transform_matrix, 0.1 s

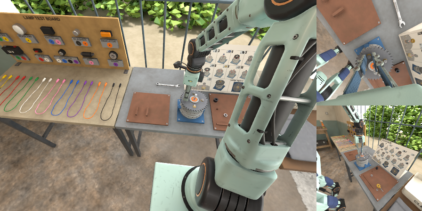R 470 41 140, 0 0 -100, 97 -22 0, 22. Base. Camera -8 143 710, 57 6 -82, 11 -99 0
matrix: 0.223 0.975 0.000 0.470 0.975 -0.223 -0.004 0.041 -0.004 0.001 -1.000 0.140; gripper: 0.022
base: 0.000 0.000 0.000

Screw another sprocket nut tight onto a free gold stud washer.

matrix: -0.287 0.958 0.001 0.470 0.958 0.287 -0.004 0.040 -0.004 0.000 -1.000 0.140
